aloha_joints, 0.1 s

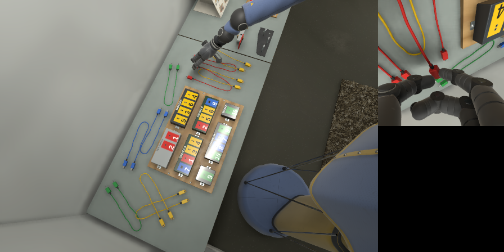R joints 84 23 -121 81 -21 -4 51, 924 39 939, 33 48 -81, -21 88 43, 0, tips 0 -23 167, 15 5 173, -15 -25 119. Torso joints 938. Base. Camera 342 465 2005, 28 -16 -95, -62 -79 -5
[1.468, 0.395, -2.109, 1.418, -0.368, -0.062, 0.885, 0.00, 0.000, -0.023, 0.167, 0.015, 0.005, 0.173, -0.015, -0.025, 0.119, 0.938, 0.000, 0.000, 0.000]

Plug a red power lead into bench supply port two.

[1.514, 0.448, -2.107, 1.524, -0.394, -0.089, 0.905, 0.00, 0.000, -0.016, 0.165, 0.015, -0.003, 0.170, -0.015, -0.026, 0.119, 0.938, 0.000, 0.000, 0.000]
